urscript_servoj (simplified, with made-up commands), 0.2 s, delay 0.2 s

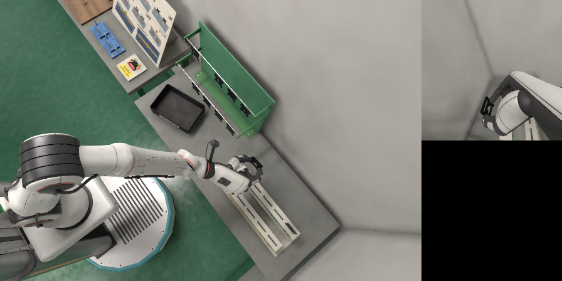R joints 22 30 122 46 -41 57, 683 -295 205, 78 0 -62, 0 -100 0, 19, tips 20 38 176, 22 94 178, 9 63 94, -14 59 84, -31 57 76. Torso joints 578. Base. Camera 434 -340 1186, 18 22 -96, 79 -61 0
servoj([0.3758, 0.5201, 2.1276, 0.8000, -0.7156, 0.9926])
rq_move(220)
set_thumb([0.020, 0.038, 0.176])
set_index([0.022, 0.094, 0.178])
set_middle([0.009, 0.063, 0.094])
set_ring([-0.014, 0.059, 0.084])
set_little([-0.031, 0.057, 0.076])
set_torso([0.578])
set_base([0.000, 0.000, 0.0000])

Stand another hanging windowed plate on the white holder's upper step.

servoj([0.5908, 0.6972, 2.0167, 0.4258, -0.8159, 1.3201])
rq_move(248)
set_thumb([0.021, 0.043, 0.175])
set_index([0.022, 0.089, 0.178])
set_ring([-0.014, 0.060, 0.084])
set_little([-0.030, 0.057, 0.077])
